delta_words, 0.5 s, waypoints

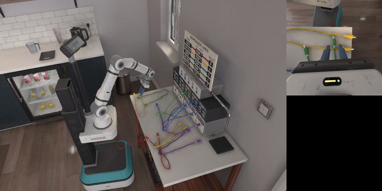R -93 1164 1485, -43 89 -18, -38 1 93, 28. Base. Camera 1997, -4 63 78, 100 6 0

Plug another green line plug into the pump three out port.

R left 17 down 35 near 8 tipaway 0 B500500500
